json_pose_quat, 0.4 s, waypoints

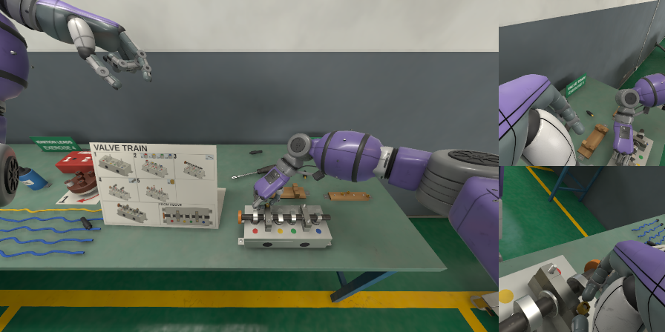R 431 -57 109, -3 4 -100, -45 89 5, 9, tips 17 30 107, 18 64 108, 7 43 74, -10 40 66. L 462 223 488, -40 -49 -77, -77 64 0, 25, tips 15 -19 125, 15 -75 125, 6 -43 74, -10 -40 66. Base. Head 0 42. Camera 116 0 576, 74 0 -67, 0 -100 0
{"right": {"position": [0.431, -0.057, 0.109], "rotation": [0.008, 0.231, -0.973, -0.022], "gripper": 0.009, "thumb": [0.017, 0.030, 0.107], "index": [0.018, 0.064, 0.108], "middle": [0.007, 0.043, 0.074], "ring": [-0.010, 0.040, 0.066]}, "left": {"position": [0.462, 0.223, 0.488], "rotation": [0.304, 0.400, -0.853, 0.142], "gripper": 0.025, "thumb": [0.015, -0.019, 0.125], "index": [0.015, -0.075, 0.125], "middle": [0.006, -0.043, 0.074], "ring": [-0.010, -0.040, 0.066]}, "base": [0.000, 0.000, 0.000], "head": [-0.001, 0.739]}

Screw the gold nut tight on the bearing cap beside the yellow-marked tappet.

{"right": {"position": [0.429, -0.055, 0.108], "rotation": [0.017, 0.589, -0.808, -0.018], "middle": [0.007, 0.044, 0.074]}, "left": {"position": [0.461, 0.224, 0.488], "middle": [0.006, -0.043, 0.075]}, "head": [-0.002, 0.738]}
